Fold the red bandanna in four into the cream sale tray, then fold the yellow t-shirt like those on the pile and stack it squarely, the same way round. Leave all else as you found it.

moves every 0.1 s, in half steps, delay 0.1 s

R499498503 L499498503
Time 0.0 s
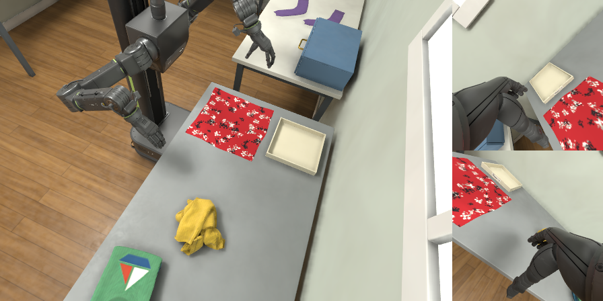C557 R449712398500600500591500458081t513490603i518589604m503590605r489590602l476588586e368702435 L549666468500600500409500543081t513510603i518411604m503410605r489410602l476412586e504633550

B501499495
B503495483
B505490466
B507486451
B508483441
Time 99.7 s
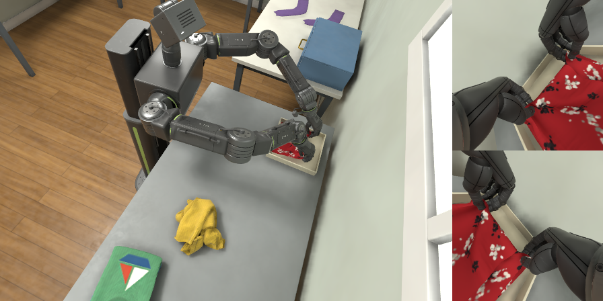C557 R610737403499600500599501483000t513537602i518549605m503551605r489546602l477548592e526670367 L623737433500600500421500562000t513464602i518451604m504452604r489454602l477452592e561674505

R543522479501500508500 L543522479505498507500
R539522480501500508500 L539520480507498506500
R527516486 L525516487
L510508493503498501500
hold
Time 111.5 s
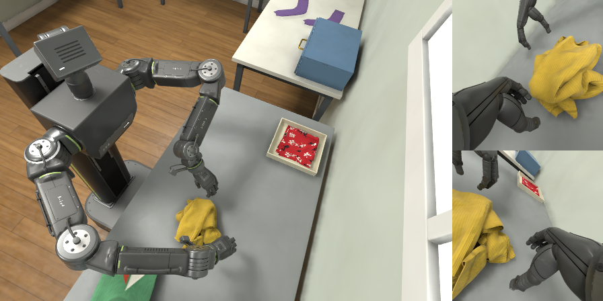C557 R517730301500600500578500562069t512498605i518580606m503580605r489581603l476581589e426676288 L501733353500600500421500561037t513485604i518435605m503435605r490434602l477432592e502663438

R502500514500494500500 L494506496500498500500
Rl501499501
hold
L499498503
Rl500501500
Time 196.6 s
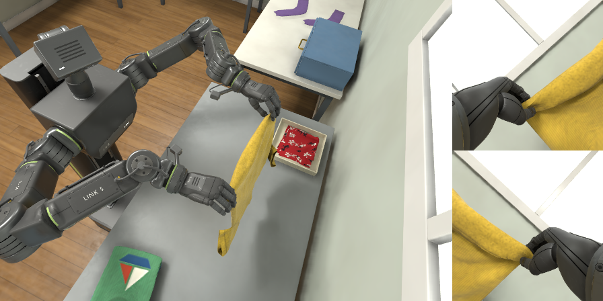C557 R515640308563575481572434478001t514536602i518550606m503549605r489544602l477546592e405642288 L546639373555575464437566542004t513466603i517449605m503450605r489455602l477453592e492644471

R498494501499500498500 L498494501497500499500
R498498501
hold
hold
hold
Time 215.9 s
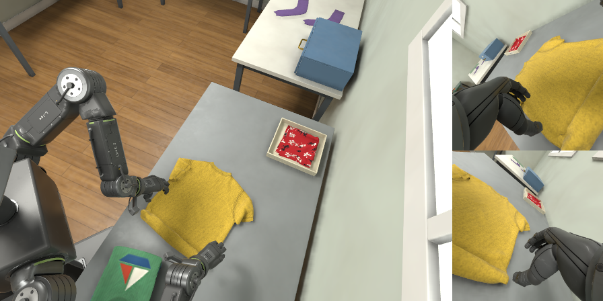C557 R508724294506600505569492572050t512508604i518571605m503571605r489571602l477570593e466676202 L460724341500600499419500441050t513492604i518430605m504429605r489429602l477427592e414634383

R465552535493472505500 L497554429502472499500e574578445
R471560528492472506500 L495560445500472500500e566586460
R479564522493474505500 L495564463499474498500e552574460
R486570513495480504500 L496570480499482498500e540566467
R492572506 L496572491e532562477
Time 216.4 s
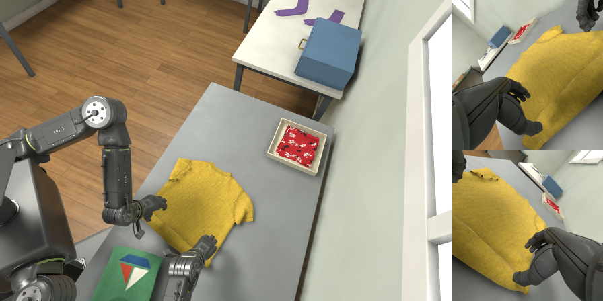C557 R502736300501600501554499584050t512508604i518571605m503571605r489571602l477570593e472676208 L459736329500600500432500426050t513492604i518430605m504429605r489429602l477427592e428647372

R496558500 L497558497
R496536502 L497538499
R496518502 L496520502500500500500
R496510500t500497500i500503500m500502500r500502500l500504499 L496510500t500503500i500497500m500498500r500498500l500497500
Rt500496500
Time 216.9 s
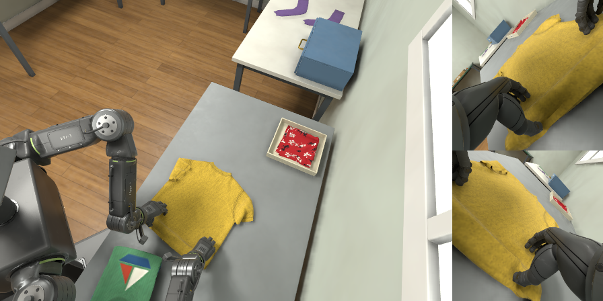C557 R501746300500600500551500586050t512508604i518571605m503571605r489571602l477570593e474678210 L459746328500600500434500425050t513492604i518430605m504429605r489429602l477427592e432656368

R496504495m500502500r500502500l500505499 L494502496r500498500
R495504493t501493500i500503500m500504500r500504500l500505498 L494502496t500505500i500495500m500495500r500496500l500498499
R494504492i500502500m500502500r500502500l500503499 L493502494t500504500i500497500m500496500r500498500l500499500
R494502492t501489500i500505500m500505500r500505500l499505498 L493502494t500508500i500493500m500493501r500495500l500496498
R494502492t501492500i500502500m500502500r500502500l499503499 L493502494t500506500i500496500m500496501r500498500l500497499
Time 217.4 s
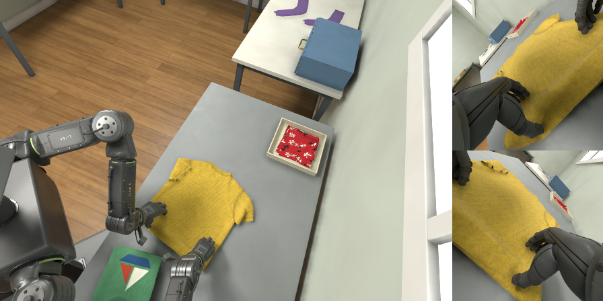C557 R501746299500600500551500586058t512504604i518575606m503575605r489575602l477575592e473678210 L458746328500600500434501425059t513496604i518425605m504424605r489425602l477424591e432656368

R494502492t501489499i500505500m500506500r500506500l499506498 L493502494t500510499i500492499m499492500r500494500l500495498
R494502492r500504500 L493502494r500497500l500498499e501498493
R494502492t500489498i500506500m500508500r500506500l500506497 L493502494t500510499i500492499m500490500r500494500l500496498e501498493
R494502492m500507500r500503500 L493500494t500506499i500497500m500493500r500497500e500496491
R494502492t500490497i500505499m500509499r500505500l500505498 L491500495t500504500i500497501m500491500r500494500l500495498e501496493
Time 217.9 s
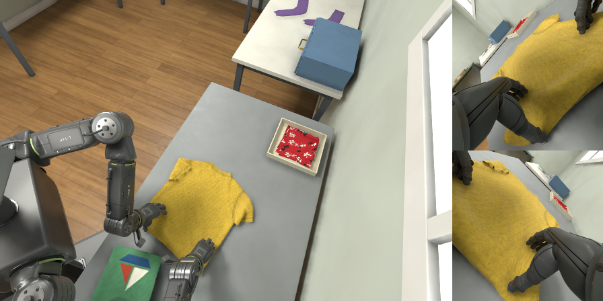C557 R500746298500600500551500586077t513492604i518582606m503582605r489583602l477581589e472678209 L457746326500600501434501425081t513508604i518414604m503415605r489418603l477418589e433656366

R493502494i500504499m500508499 L491500495t500499501m500493500e501498493
R493500494t500499499i500506498m500509499r500505500l499506497 L494500496t500501500i500498500m500493499r500495499l499496498e501498493
Rt499503502i500505499m500507500 L494500496t500499500
R496498495t499504502 Lm500498500
Ri500500501 L495498498m500500501
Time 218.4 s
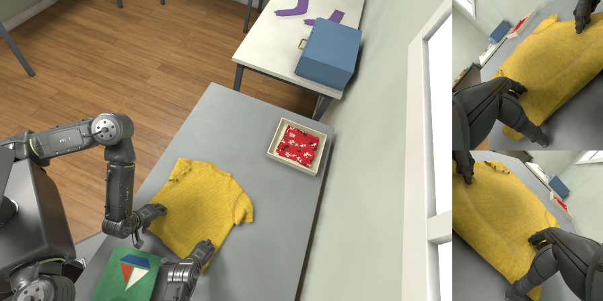C557 R499746296500600501551499586081t513487602i518590604m503593605r489589602l476586587e471679207 L456746325500600501434501425081t513509604i518411604m503406604r489412602l476413586e433655365

R497488499t500502501i500498501m500499500 L496490500m500502501
R498478501 L497478499t500501500m500503500
R496458502m500496500 L498458501m500504500e486466504
R496440502t500502501i500496501m500494501r500498500l500499501 L498440501t500498501i500503501m500505500r500503500l500502501e480450504
R496418500t500504502i500498501m500496501r500495500l500497502 L498420501t500492502i500502501m500502501r500505500l501504502e471436508
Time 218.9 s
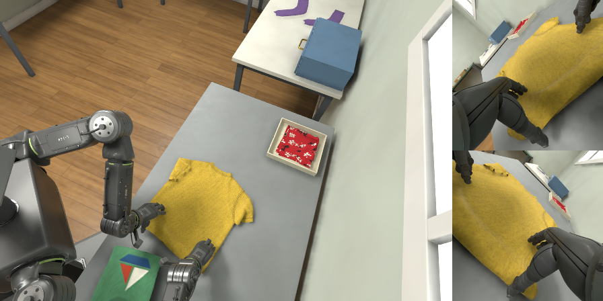C557 R499742296500600500551500586081t513490603i518589604m503591605r489589602l476587587e470678206 L456742325500600500434500425081t512510603i518411604m503409605r489411602l476412586e432653365

R496410500t500510502i500496501m500496501r500497500l500499501 L496412500t500488503i500504501m500503501r500502500l500502501e466432508
R498432501t500501500i500499500m500499500 L496432502t500499500i500501500m500501500e473448508
R496462502m500498500 Lt500497501i500501501m500502500
Lt500506498i500497499l500498499
Rt500498500 L498496501t500504499m500502500l501500500
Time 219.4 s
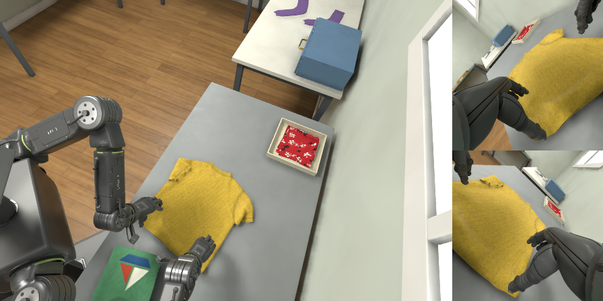C557 R499729296500600500551500586079t513494604i518585605m504587605r489586602l476585587e468676204 L456729325500600500434500425076t512503605i518417606m503413606r489414602l476415587e427642367

Rm500499500
Ll500501501
hold
hold
R498498501
L496500502
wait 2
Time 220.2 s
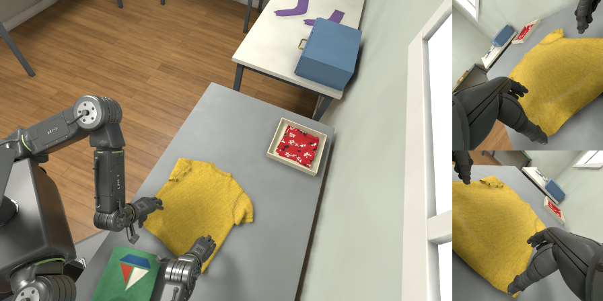C557 R499729296500600500551500586080t513493604i518585605m504586605r489586602l476585587e468676204 L456729325500600500434500425080t512507604i518414605m503414605r489414602l477416588e426641367

hold
R508510508500502500500t500503500i500496500m500498500r500498500l500499500 L499510518t500496500i500503500m500502500r500504500l500502501
R518522512500504500500t500503501i500498501m500499500r500494500l501495502 L501522537t500496501i500502501m500501500r500506500l500503502e501522532
R525532517t500508502i500495501m500498500 L500532550500498500500t500491502i500504501m500502500l500503502e501530548
R529536520500504500500t500504500i500496500m500496500r500497500l500501500 L501536556t500496500i500504500m500504500r500504500l500503501e500536550
R529534520500504500500t500508499i500491499m500490500r500496500l500498501e526494530 L500536555t500492500i500510500m500509500r500506500l500504502e499534548
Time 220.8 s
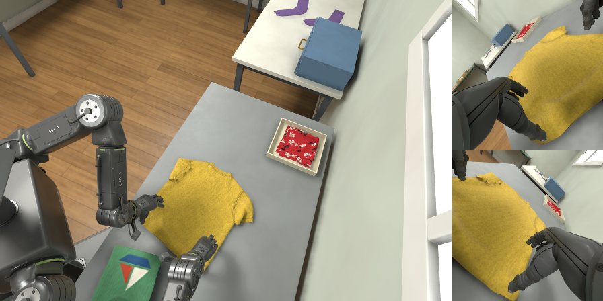C557 R502732298500600500553500585075t513496605i518583606m504584605r489581602l477581589e470676206 L456732330500600500434500425074t512503605i518416606m503416605r489419602l477418589e427644371

R528534518499506498500t500499500i500502500m500499500r500498500 L500536555500498500500t500501500i500498500m500501500r500501500l499500500e497528543
R530534518t500505500i500499500m500498500r500496500l500494503 L497536554t500495500i500501500m500502500r500502500l499500500e494514531
R528534518499504498500t500500499i500497500m500497500r500497500l500501500 L499536553t500500499i500502499m500503500r500505500l500504501e493508523
R519532513t500506499i500491499m500492500r500496500l500497501 L499534538t500494499i500508499m500509500l500506501
R508530508502502499500t500506499i500493499m500495500r500496500l500493501 L498530521t500495499i500507499m500505500r500506500l500506501
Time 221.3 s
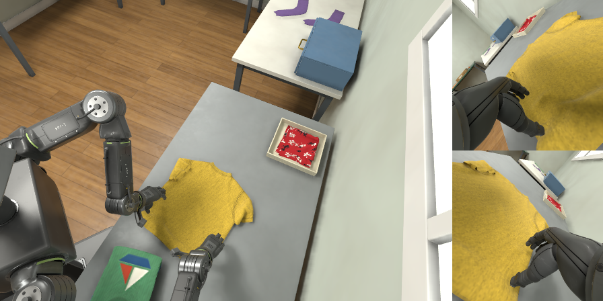C557 R508739302500600500555500583062t513503606i518577606m504579605r489576602l477579590e475675213 L457740341500600500435500424061t513496606i517423606m503421605r489424602l476423591e426648379

R501528502t500503500i500497500m500495500r500495500l500497501 L497526508t500498500i500503500m500505500l500503500
R498524501t500503500i500498500m500496500l500496501 L497522503i500499500m500501500
R497520499t500504500i500496500m500498500 L498520501t500495500i500502500m500503500
R498514501t500501500i500499500m500498500 L498516501t500499500i500502500e507524506
R498508501t500503500i500498500m500498500r500495500l500495500 Lt500498500i500501500r500504500l500503500e505520507
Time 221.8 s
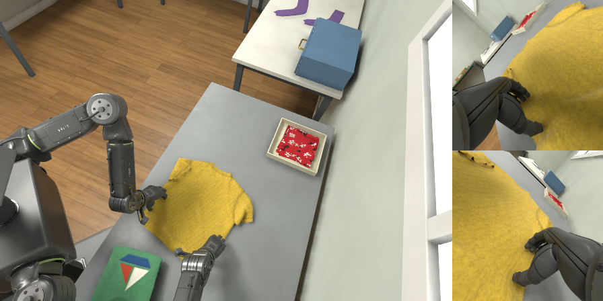C557 R510745302500600501556499583049t513508605i518569605m504570606r489571602l477573592e477677214 L457745343500600500435500424052t513493605i517428606m503428606r489430602l477429592e427652379

Rt500508499i500496499m500496499r500493500l500492500 Lt501492499i500505499m500504499r500505500l500505500
Rt500509499 Lt501486498i500508499m500506499
Rt500510499i500495500m500496500r500495500l500495500 Lt501485498r500503500l500503500
Rt500507499i500495500m500495500r500495500l500496500 L498504501t501488498i500507500m500506500r500505500l500504500
Rl500496500 Lt500495499i500506500m500506500r500507500l500506500
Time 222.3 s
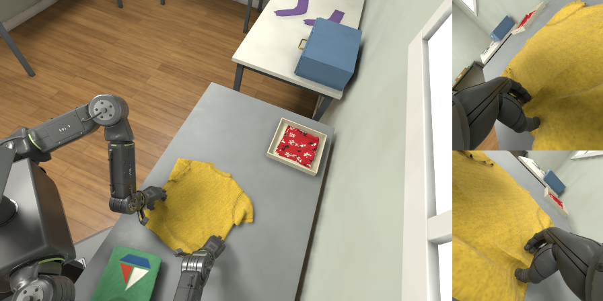C557 R510746302500600501556499583037t513516604i518564605m504567605r489564602l477565592e477677215 L457746343500600500435500424034t513481603i517435605m503434604r489435602l477433591e427654380

Rt500502500i500496500m500496500r500495500l500496500 Lt500500501i500504500l500506500
Rm500497500l500496500 Lr500504500l500505500
Rr500497500 Lt499503501r500501500l500501500
Rt500502500i500498500m500497500r500497500l500497500 Lt499506501i500501501m500500501r500497500l500497500
Rt500506500i500496500m500497500 Lt499507501
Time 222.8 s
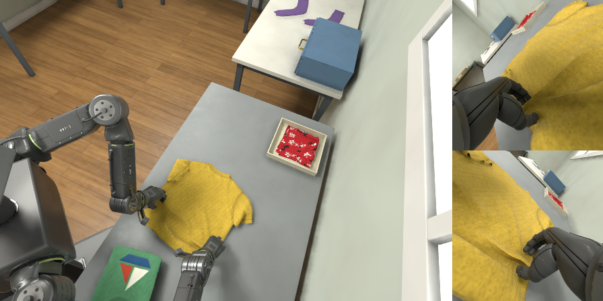C557 R510746303500600501556499583028t513520604i518560605m504562605r489557602l477559592e477677215 L457746343500600501435501424025t513476603i517438605m503439604r489442602l477441592e427654380

Rt501507499i500495500m500496500 Lt499504501m500501501r500500501l500499500
Rt501511498i500493499m500495500r500498500l500498500 Lt500499500m500500501r500504500l500504500
Ri500494499r500497500l500497500 Lt501492499i500504499m500502500r500505500l500505500
Rt500503500m500497500r500496500l500496500 Lt501486497i500507498m500503499
Rt500499501i500498500m500498500r500496500l500496500 Lt501486497i500508498m500504499r500502500l500502500
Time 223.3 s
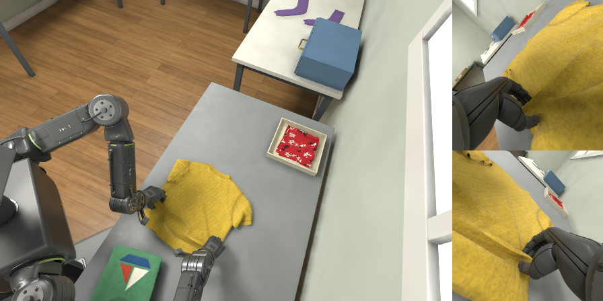C557 R510746302500600501556499583013t514529602i518553604m504556605r489554602l476556592e477677215 L457746343500600501435501424027t513479604i517439605m503440605r489442602l477441592e427654380

Rt499497501m500498500r500497500 Lt501489497i500507499m500504499r500502500l500502500
Rt500499500m500498500r500497500l500498500 Lr500502500l500502500
Rt500503499i500497500m500497500l501498500 Lt500496499i500504500m500503500r500503500l500503500
Rt500505499 Li500504499
Rt500508498i500495499m500497500 Lt500497499i500504499m500502500r500503500l500502500
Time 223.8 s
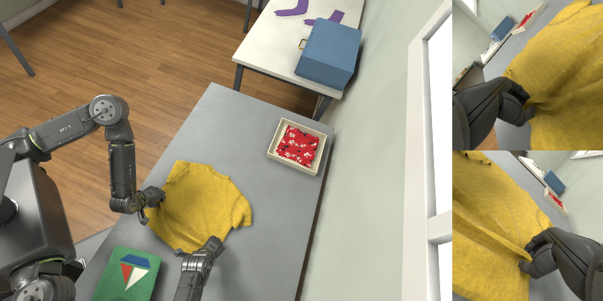C557 R510746303500600501556499583011t513529603i518551604m504554604r489549603l476551592e477677215 L457746343500600501435501424007t514465601i517446604m503444604r489445602l477444592e427654380

Rt500508497i500495498m500497499r500498500l500498500 Lt500497499i500504499m500502500l500502500
Rt501507498i500495498m500496499 Lt500496499m500502500l500502500
Rl500498500 Lr500501500
Li500504499m500502500r500501500
Rt500506498i499495499m500498500r500499500l500499500 Lt500496499l500501500
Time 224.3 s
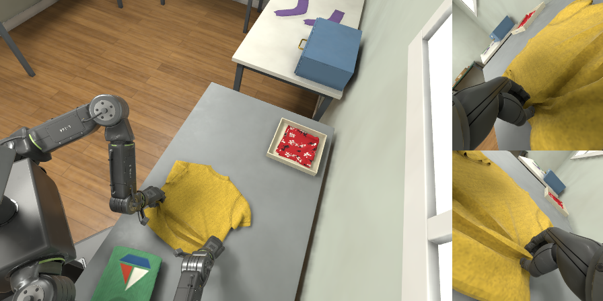C557 R510746302500600501556499583002t514534602i518548604m504549604r489547602l477548592e477677215 L457746343500600500435501424004t514464601i517448604m503447604r489449602l477447592e427654380

Rm500498500r500498500l500499500 Lr500501500
Rl500499500 Lm500502500r500501500l500501500
Rt501507498i500494499m500498500l500499500 Li500505500r500502500l500501500
Ri500494498m500498499l500499500
Rt501508497m500497499r500499500l500498500 Lt500495499i500505499m500502500l500501500
Rt501509497i499493498r500498500 Lt500494498i500506498m500503499r500501500l500502500
Lr500501500
R498498501 L496500502r500502500
R503484507m500497499l500499500 L501486506t500494498e493478494
R508468514 L506470513e485456491
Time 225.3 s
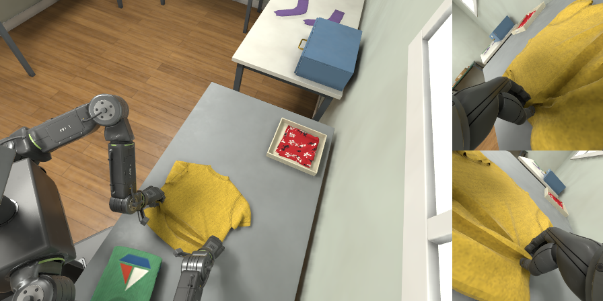C557 R510746302500600501556499583001t513534603i517547605m504547604r489543603l477545592e477677215 L457746343500600500435500424002t514464602i518449605m503449604r489452602l477451592e427654380

R511454519t501510496i500493497r500499500 L510456517e478448499
R510448522 L512448521t500493497i500506498l500501500e473452508
R510446522 L512446521
R512444521 L511446519
R511446519 L511446519
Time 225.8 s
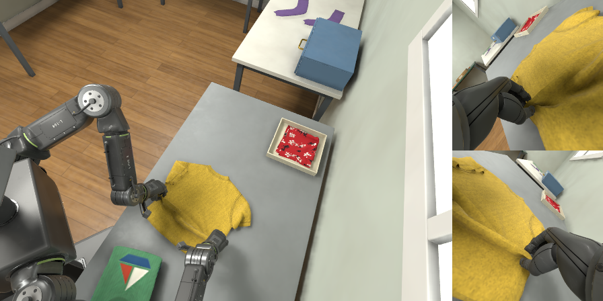C557 R512737306500600501556499583000t513534603i517547605m504546604r489542603l477544592e478674217 L460737347500600500435500424002t514463602i518449605m503449604r489453602l477451592e423645381

R511446519 L511446519
R508446518 L511446519m500503500
R508444518 L510446517
R507444516 L508446518
R509446516e507474516 L507448516i499507498r500501500e472472510
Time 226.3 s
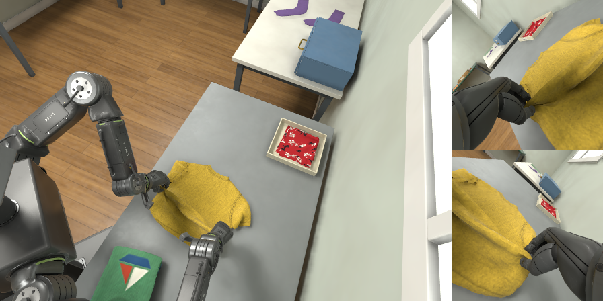C557 R515726310500600501556499583000t513534603i517547605m504546604r489542603l477544592e479671219 L462726351500600500435500424002t514464602i518449605m503450605r489453602l477452592e417638385

R505462511 L503462512
hold
hold
R498496501 Lt500492497
L498498501
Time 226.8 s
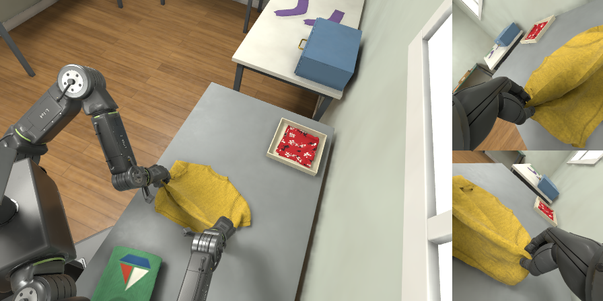C557 R516720312500600501556499583000t513534603i517547605m504546604r489542603l477544592e480668221 L463720353500600500435500424002t514464602i517449605m503450605r489453602l477452592e413634387

hold
Ll500501500
Lm501503499
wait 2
R501484506505500496500 L499484503505502496500i500507498
R505470511510500493500 L501470506509504491500e487472480
R506458515513500490500 L503458507514504487500r500501500e481454467
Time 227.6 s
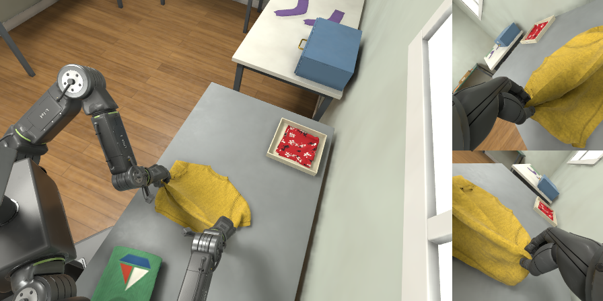C557 R516720312501600501556499583000t513534603i517547605m504546604r489542603l477544592e480668221 L464720353500600501435501424001t514464602i517449605m504450605r489453602l477453591e412634387

R506454515515500489500 L501456508514506487500e478454466
R507452516517500488500 L501454508514506487500
R509456516515500489500 L501456508514506487500
R506468513512500493500 L501468506
L499484503507502495500
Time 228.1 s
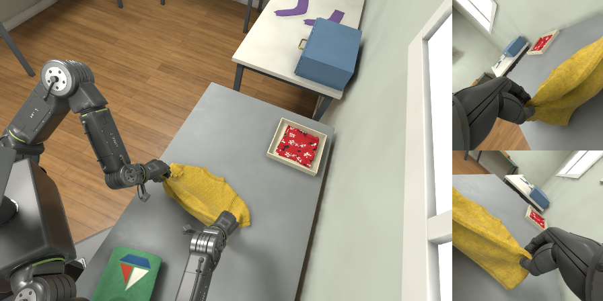C557 R519711315508599511555486582000t513534603i517547605m504546604r489542603l477544592e479667220 L465711354509599510433514427001t514464602i518449605m504450605r489454603l477453591e408626381

hold
L498498501
hold
hold
hold
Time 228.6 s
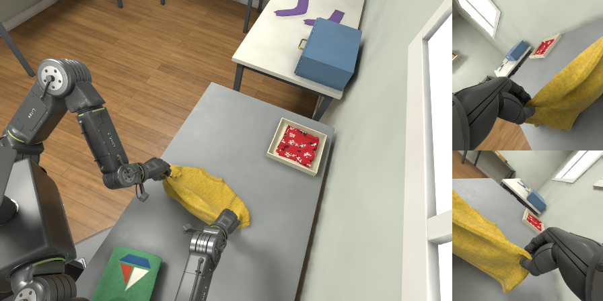C557 R519709316510598514555483582000t513534603i517547605m504546604r489542603l477544592e479667219 L465709355512598513433517428001t514464602i518449605m504450605r489454603l477453591e407625381

hold
hold
hold
hold
hold
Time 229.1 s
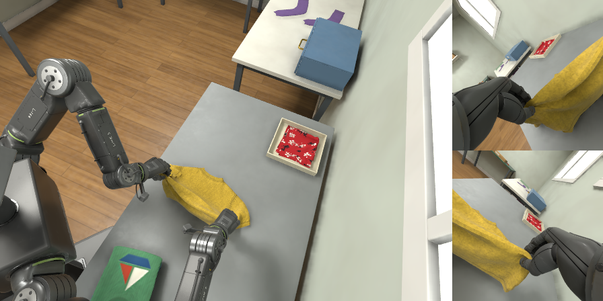C557 R519709316510598514555483582000t513534603i517547605m504546604r489542603l477544592e479667219 L465709355512598513433517428001t514464602i518449605m504450605r489454603l477453591e407625381

hold
R488498488498500501500 L488498488498498501500
R480498474 L480500474e499486474
R474500466496500502500 L474500466496498502500e499478457
R471502460496500502500 L472502462496498502500e500478456
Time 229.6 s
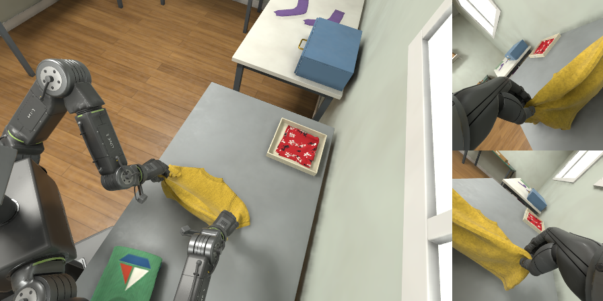C557 R518709314509599514555483582000t513534603i517547605m504546604r489542603l477544592e478667218 L464709353511599512433516428001t514464602i518449605m504450605r489454603l477453591e407624379

R470504463496498502500 L470502463497496503500
R471506465496498502500 L471506465497496503500
R472508462495500504500 L470510463495498504500
R470512463493500505500 L470514463495500504500
R477518473493500505500 L476518471493500505500
